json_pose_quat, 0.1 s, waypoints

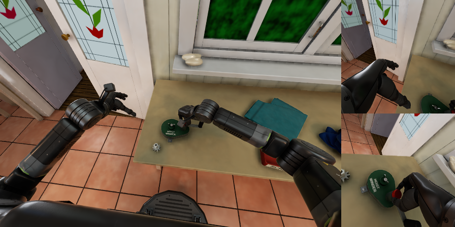R 480 -10 90, 0 -1 -100, 79 61 -1, 10, tips 15 30 124, 15 68 125, 7 44 66, -9 40 58, -21 40 53. L 453 244 225, 39 -51 -77, -79 -61 0, 96, tips 15 12 123, 24 -105 124, 6 -106 125, -10 -40 66, -21 -39 60. Base. Head 7 51. Camera 73 10 679, 61 8 -79, 12 -99 0
{"right": {"position": [0.480, -0.010, 0.090], "rotation": [0.001, 0.441, 0.898, -0.003], "gripper": 0.010, "thumb": [0.015, 0.030, 0.124], "index": [0.015, 0.068, 0.125], "middle": [0.007, 0.044, 0.066], "ring": [-0.009, 0.040, 0.058], "little": [-0.021, 0.040, 0.053]}, "left": {"position": [0.453, 0.244, 0.225], "rotation": [0.150, 0.844, -0.413, 0.307], "gripper": 0.096, "thumb": [0.015, 0.012, 0.123], "index": [0.024, -0.105, 0.124], "middle": [0.006, -0.106, 0.125], "ring": [-0.010, -0.040, 0.066], "little": [-0.021, -0.039, 0.060]}, "base": [0.000, 0.000, 0.000], "head": [0.121, 0.889]}

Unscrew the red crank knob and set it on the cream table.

{"right": {"position": [0.482, -0.009, 0.090], "rotation": [-0.002, 0.368, 0.930, 0.001], "gripper": 0.000, "thumb": [0.020, 0.071, 0.102], "index": [0.023, 0.025, 0.102], "middle": [0.007, 0.044, 0.064], "ring": [-0.009, 0.041, 0.057], "little": [-0.021, 0.040, 0.052]}, "left": {"rotation": [0.147, 0.841, -0.419, 0.309], "index": [0.023, -0.106, 0.124], "middle": [0.005, -0.106, 0.125]}, "base": [0.000, 0.000, 0.001], "head": [0.105, 0.890]}
